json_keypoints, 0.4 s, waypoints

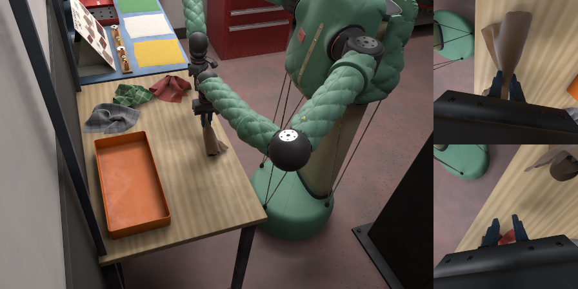R 568 -139 963, 0 14 -99, 64 76 11, 28. L 601 84 946, 0 0 -100, 100 -1 0, 16. Base. Camera 966 1176 2011, -25 -65 -72, -95 31 5
{"right": {"points": [567.8, -156.2, 1081.4, 552.6, -157.7, 959.9, 583.4, -121.2, 965.1]}, "left": {"points": [601.0, 83.9, 1066.0, 618.9, 83.8, 946.0, 583.4, 84.0, 946.0]}, "base": [0.0, 0.0, 0.000]}

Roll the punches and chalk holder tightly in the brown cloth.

{"right": {"points": [567.7, -156.2, 1081.3, 552.6, -157.8, 959.9, 583.4, -121.3, 965.0]}, "left": {"points": [616.9, 104.9, 1093.8, 625.1, 105.2, 973.6, 605.1, 105.2, 973.9]}, "base": [-0.1, 0.0, 0.000]}
